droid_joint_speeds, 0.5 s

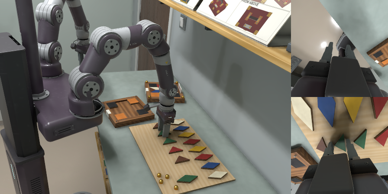R joints 10 29 43 90 0 19 9, 412 -248 23, -1 0 -100, -31 -95 0, 43. L joints 35 16 16 119 1 28 -18, 325 370 159, 1 0 -100, 30 -95 1, 42. Torso joints 773. Base. Camera -314 -972 756, 56 67 -48, 79 -61 6

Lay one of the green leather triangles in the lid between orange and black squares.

[0.01, 0.00, 0.00, 0.00, 0.04, -0.01, -0.04, 0.68, 0.00, 0.00, 0.00, 0.00, 0.00, 0.00, 0.00, 0.55, 0.000, 0.000, 0.000, 0.000]
